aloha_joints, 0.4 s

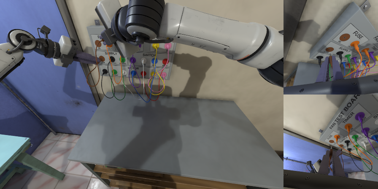R joints 104 14 -80 97 -135 57 136, 586 138 414, 78 56 -30, -5 -42 -91, 10. L joints 75 50 -52 78 -85 57 31, 690 241 288, 65 -57 -51, -8 -71 70, 11. Torso joints 305. Base. Head 0 40. Camera 155 0 504, 77 0 -64, 0 -100 0
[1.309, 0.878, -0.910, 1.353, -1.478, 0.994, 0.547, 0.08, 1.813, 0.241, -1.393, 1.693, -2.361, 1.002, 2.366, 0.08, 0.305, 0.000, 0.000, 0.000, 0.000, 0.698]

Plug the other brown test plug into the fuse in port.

[1.317, 0.830, -0.907, 1.275, -1.476, 0.980, 0.505, 0.00, 1.813, 0.242, -1.392, 1.694, -2.360, 1.003, 2.366, 0.00, 0.305, 0.000, 0.000, 0.000, 0.000, 0.698]
